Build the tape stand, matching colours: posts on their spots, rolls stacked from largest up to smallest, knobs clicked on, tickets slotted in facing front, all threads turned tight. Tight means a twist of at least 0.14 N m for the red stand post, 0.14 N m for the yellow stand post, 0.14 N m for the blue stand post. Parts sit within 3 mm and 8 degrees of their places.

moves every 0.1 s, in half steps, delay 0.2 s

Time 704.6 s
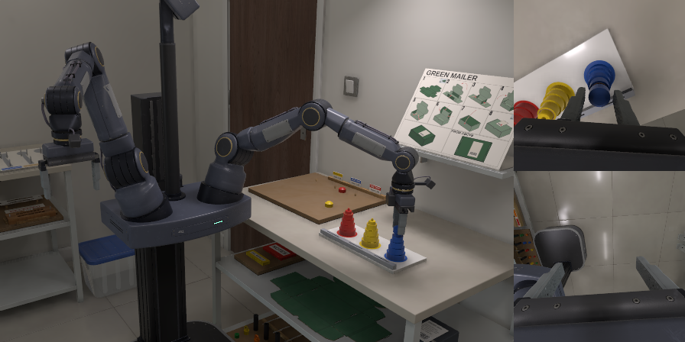C517 R385615555500600500419500442110e374540631 L612667623500600500504500400042e547582658

L469484582500498500500
L459508607500496500500
L453522626500494500500
L452526632500494500500
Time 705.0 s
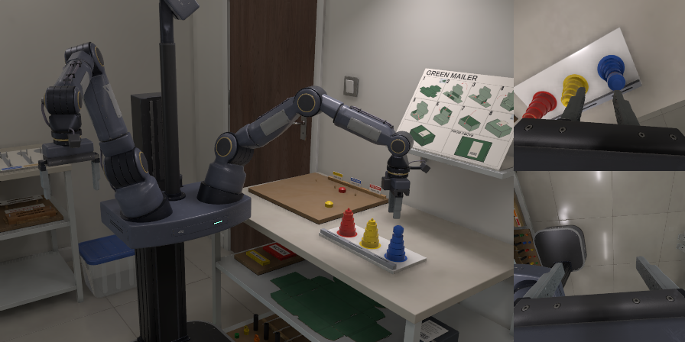C517 R385615555500600500419500442110e374540631 L608658635501600500505500400045e541568668

L450528629499494502500
L451528627501494502500
L450530629502492501500
L450530629500494500500
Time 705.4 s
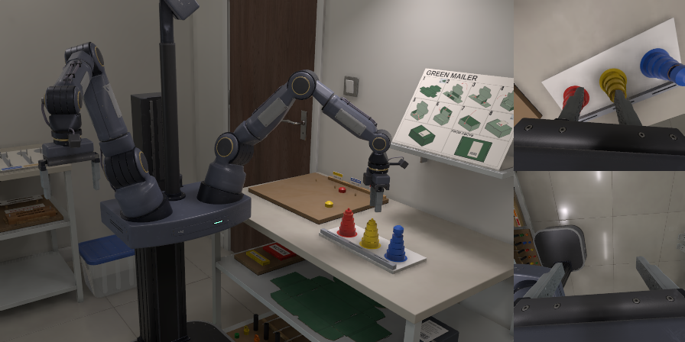C517 R385615555500600500419500442110e374540631 L600663658501600499508499400046e538561679

L451530627500494500500
L452528630500494500500
L450530629500494500500
L451530627500494500500
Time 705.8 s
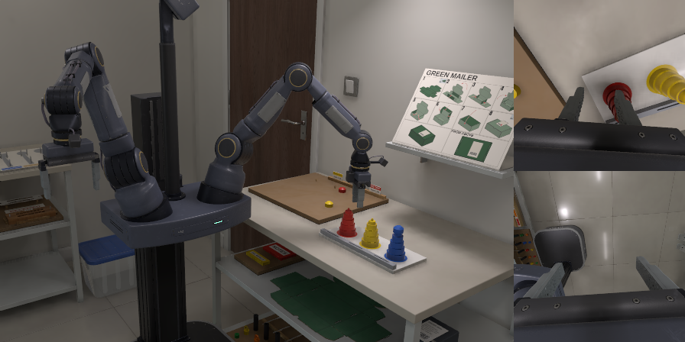C517 R385615555500600500419500442110e374540631 L590670685500600500513499401046e534556690

L451530625502494501500
L453528626502494501500
L460524605500496500500
L469518582
